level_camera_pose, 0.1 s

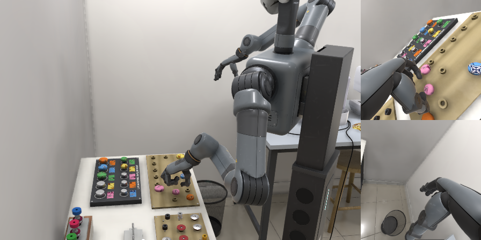R 243 511 1815, 0 100 0, -84 0 54, 96, tips 17 -13 122, 29 106 123, 6 107 125, -18 107 121. L -4 782 1251, 0 100 0, 100 1 -8, 19, tips 17 -21 108, 26 -71 109, 6 -44 75, -13 -40 67. Base. Camera 818, 1 37 93, 100 -2 0
R561628704500600500416500554096t500500500i500500500m500500500r500500500 L499695563500600500600501492019t500500500i500500500m500500500r500500500 B500500500

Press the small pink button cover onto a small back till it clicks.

L499696563500600500600500492019
